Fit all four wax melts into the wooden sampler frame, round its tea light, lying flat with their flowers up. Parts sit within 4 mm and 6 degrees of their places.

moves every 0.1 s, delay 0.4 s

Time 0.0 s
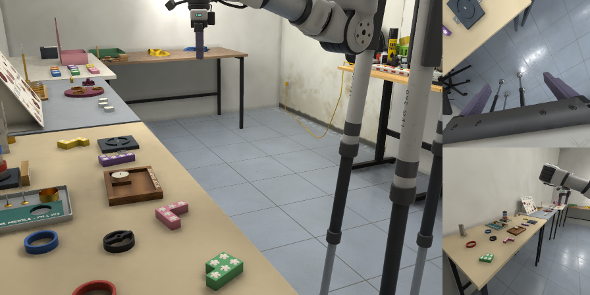C520 R484544570500600500497500600110e502491481

hold
B505500500
B518500500
B534500500
B545500500
B548500500
B541500500
B526500500
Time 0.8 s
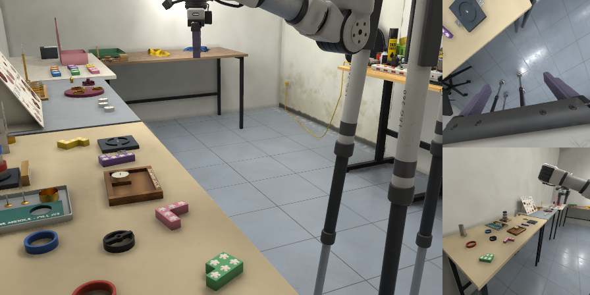C520 R477543570500600500497500600110e495491481

B509500500
hold
hold
hold
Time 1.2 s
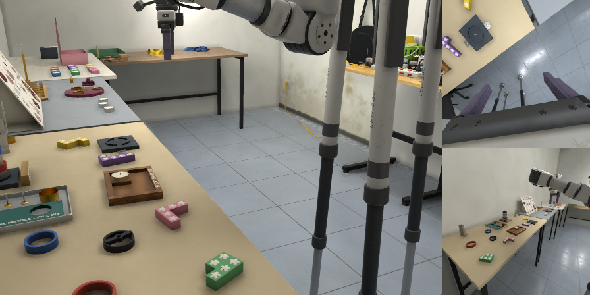C520 R459544569501600500497500600110e477491480

hold
hold
hold
R497502494
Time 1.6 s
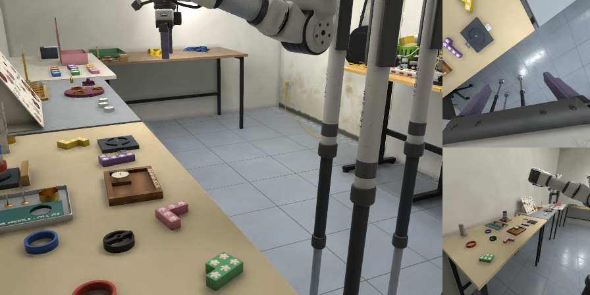C520 R460544569500600500497500600110e477491480

R493505487500499500460
R489508477500497500460
R485511470500495500460
R481514462500493500500
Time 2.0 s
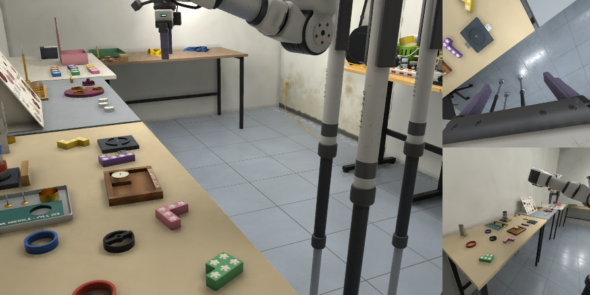C520 R459544567500600500496500600110e478492479

R478516457500491500500
R477516455500490500461
R478516455500490500500
R478516455499490501500
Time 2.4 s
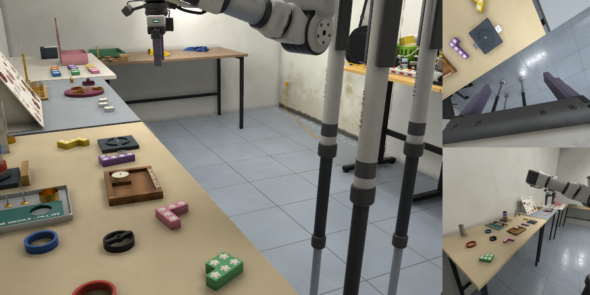C520 R452549553500600500488500599089e482496470

R477517454499490501500
R477517454500490500500
R477518455500490500500
R478519456500490500500
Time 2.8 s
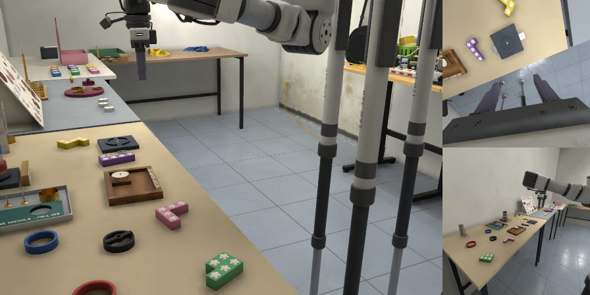C520 R442557534500600500473500596068e490501458

R478522457499490500500
R479526459499491501500
R482529463500491501500
R487531473500493500500
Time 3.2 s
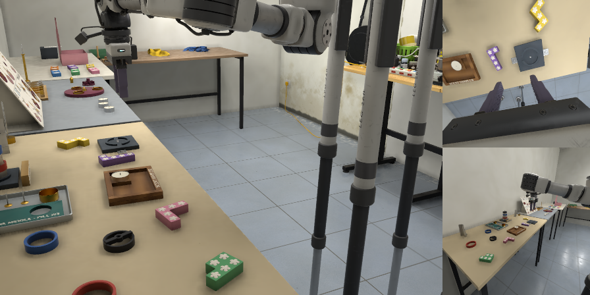C520 R432565514501600501459500591057e497506451

R491530483500496500500
R496523493500498501500
R499515497
R500507500
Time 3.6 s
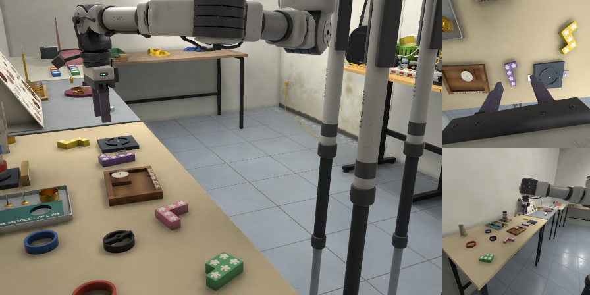C520 R425578500501600500448500586057e499513448

hold
hold
R500500500
hold
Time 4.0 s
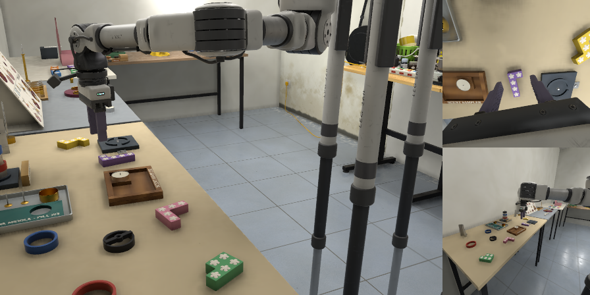C520 R424584499500600500447500585057e500516447

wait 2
R503504500
R505509500
R504516499
R502522500500501500500
R501525500
R500522500500501500500
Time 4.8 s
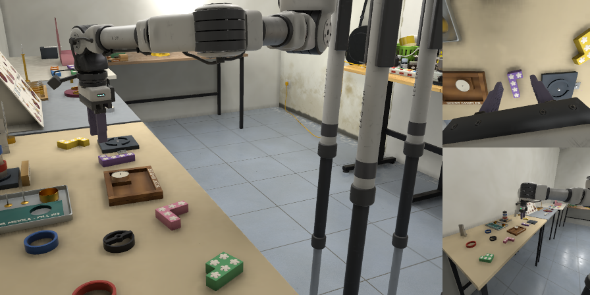C520 R425585499500600500447500585057e500517447

R500517500
R500511500
R500505500
hold
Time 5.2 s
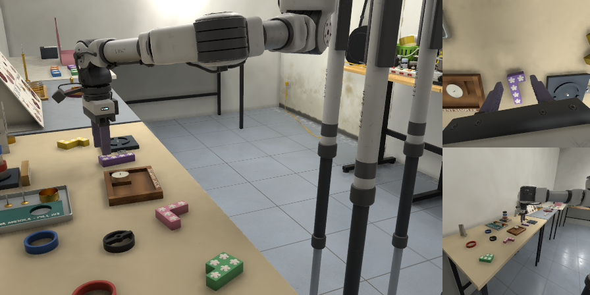C520 R426594499500600500448500586057e500522447

hold
R500500500500500500480
hold
hold
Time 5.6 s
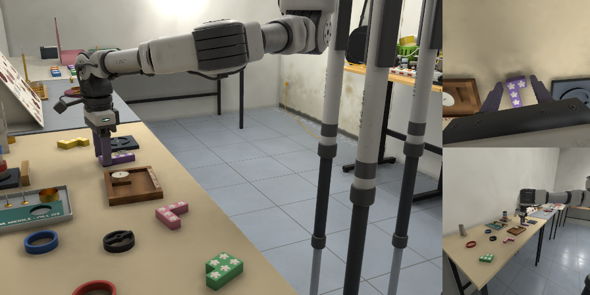C520 R426598499500600500449500586057e500523447

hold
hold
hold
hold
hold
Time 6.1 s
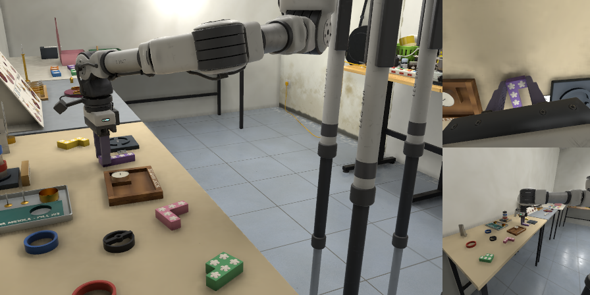C520 R426598499500600500449500586040e500523447

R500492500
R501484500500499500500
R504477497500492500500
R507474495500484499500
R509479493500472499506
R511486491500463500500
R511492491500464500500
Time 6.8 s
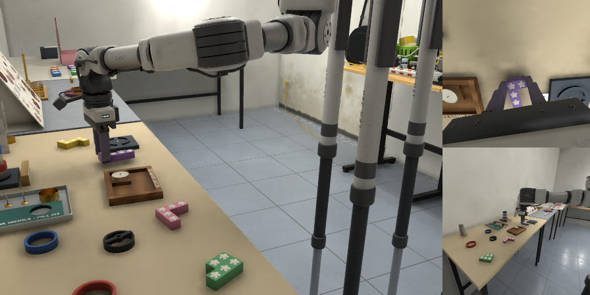C520 R427592498500600500444500583041e501520446

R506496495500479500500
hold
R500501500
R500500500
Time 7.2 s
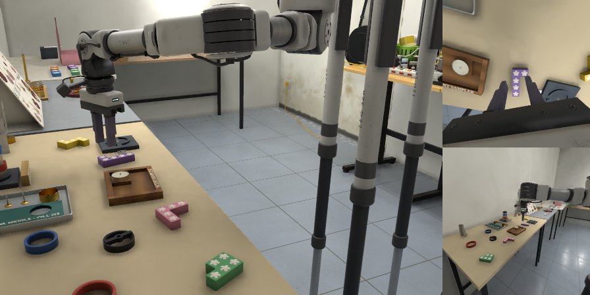C520 R430586495500600500415500553037e506515443

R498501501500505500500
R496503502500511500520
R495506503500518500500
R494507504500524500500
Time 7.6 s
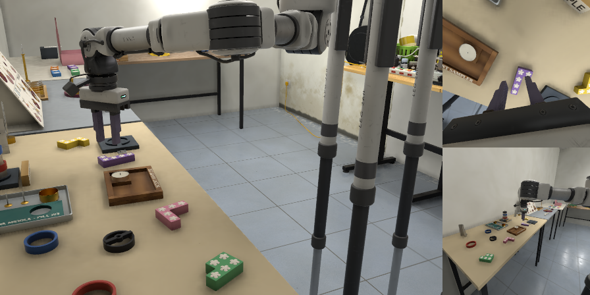C520 R431585494500600500410500543037e506515443

R494506504500527500500
R494506503500525500500
R493507503500516500500
R493507504500507500500
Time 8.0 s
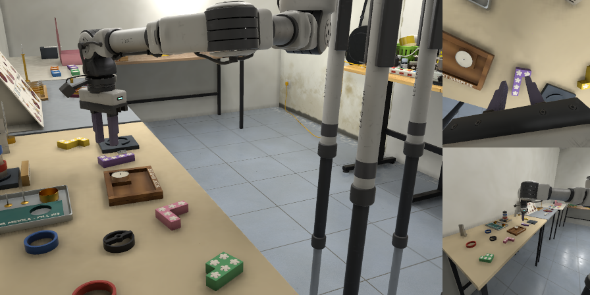C520 R429587496500600500424500565038e504517444

R496504503
hold
R500500500
hold
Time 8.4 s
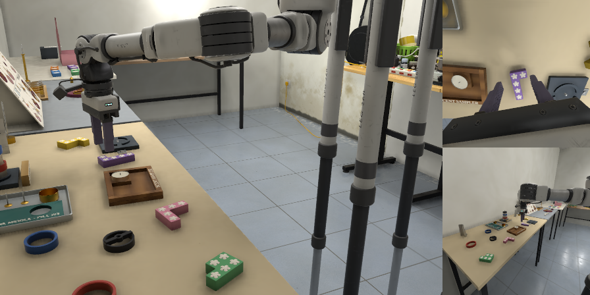C520 R427590497500600500443500582057e501519446

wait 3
R500504500
R500509500
R500514500
R500517500
R500514500
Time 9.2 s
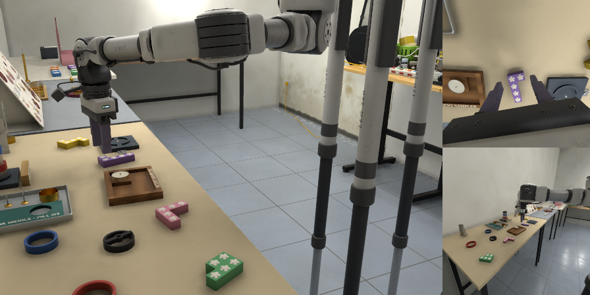C520 R426590498500600500443500582057e501519446

R500509500
R500505500
hold
hold
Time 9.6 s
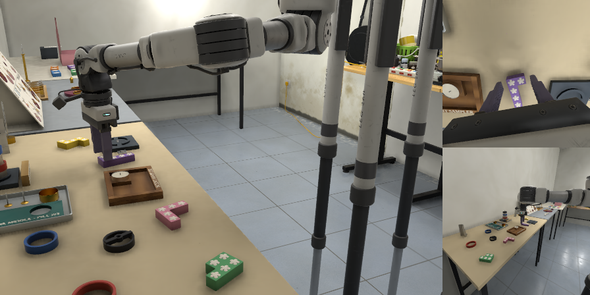C520 R426597498500600500443500582057e500522446

R499499500500500500480
hold
hold
hold
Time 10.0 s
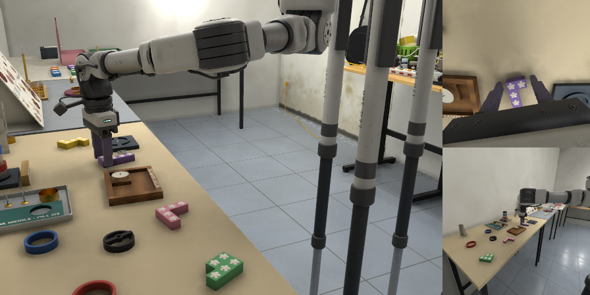C520 R426599498500600500443500582057e500523446

hold
hold
hold
hold
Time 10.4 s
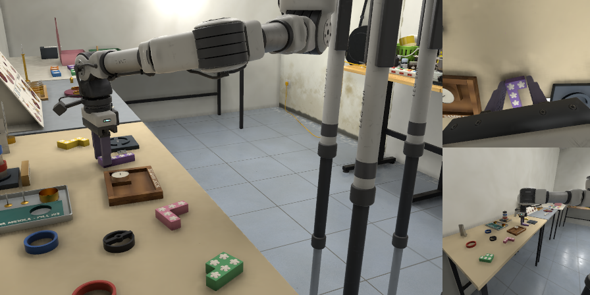C520 R426598498500600500443500582041e500523446

R501493500
R501485499500499500500
R503477497500493500500
R507474495500485500500
R510478493500473500500
R511486492500463500500
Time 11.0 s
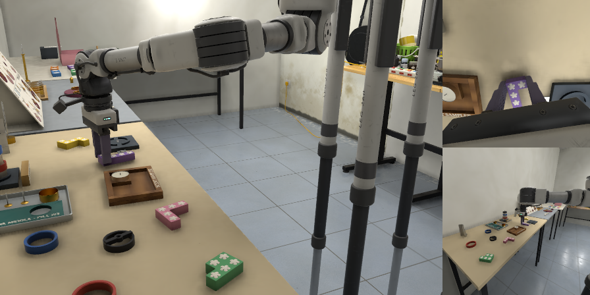C520 R426594497500600500441500581040e501521446

R512491491501459500500
R513493490501459500500
R514495490500459499500e513498493
R514496490500458499500
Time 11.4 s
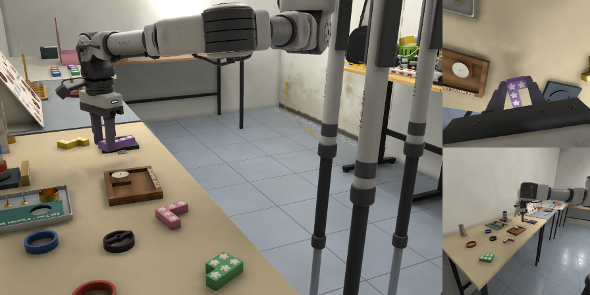C520 R431586494500600500412500547040e505515444

R514498489500458500500
R514499489500458500500
R514500490500459500500
R514500490500459500500
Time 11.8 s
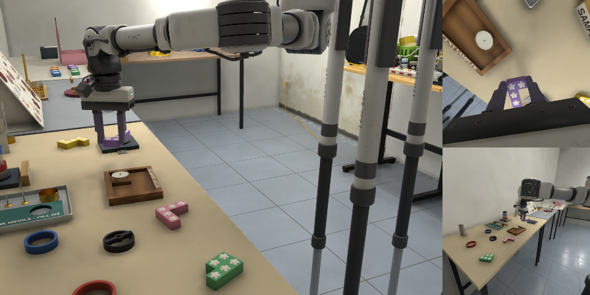C520 R436584490500600500401500487040e511514440

R514500489501458500500
R514500489501458500500
R514501489500458500500
R514501489500459500500
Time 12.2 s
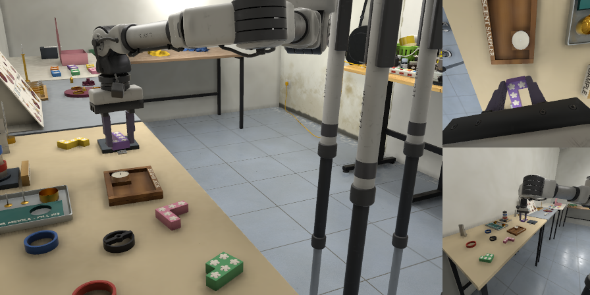C520 R443583485500600500427500431040e518511437

R514502489500459500500e517498495
R514503490500460500500e517499495
R513505490500465500500e515500496
R512507491500472499500
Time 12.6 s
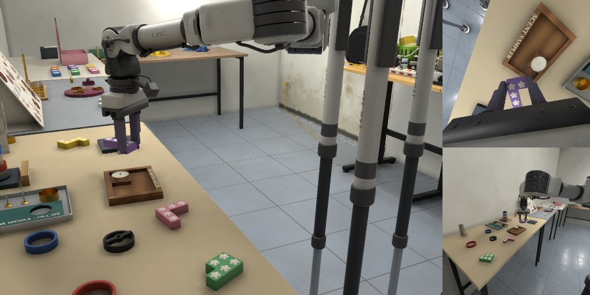C520 R448584481500600500474500403040e526509435

R508510494500483499500
R503511498500493500500
R500507500
hold
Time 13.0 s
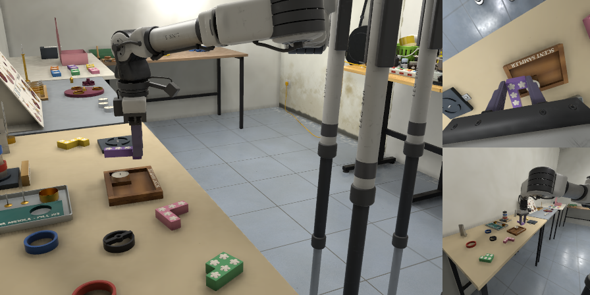C520 R454586476500600500529500404040e532509433

R500500500500500500500
hold
hold
hold
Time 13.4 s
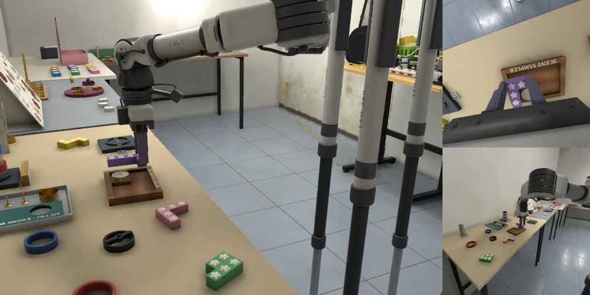C520 R454589476500600500532500405040e533510433

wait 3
R501505500
R503510501
R502511501
R501510500
R500508500
R500506500
R500505500
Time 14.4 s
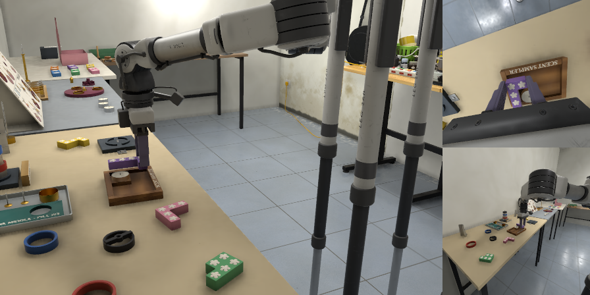C520 R455592476500600500532500405040e533512433

R500505500
hold
R500501500
hold
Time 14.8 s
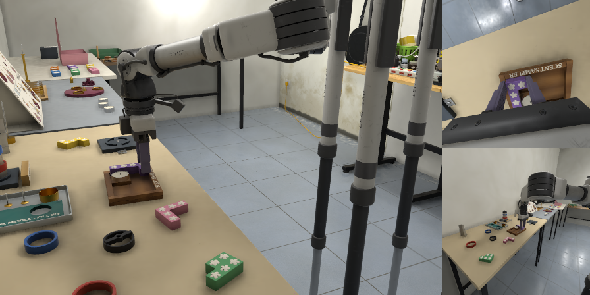C520 R455595476500600500532500405040e532513433

hold
R500500500500500500510
R500500500500500500506
hold
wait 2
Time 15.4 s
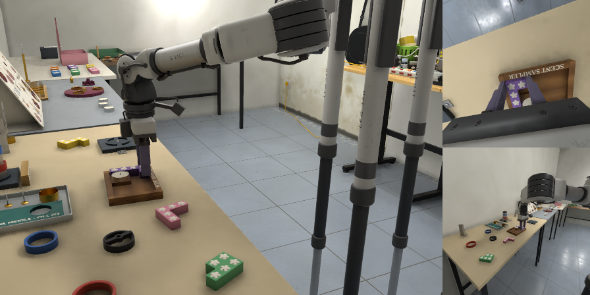C520 R455596476500600500532500405040e532514433

hold
hold
hold
hold
hold
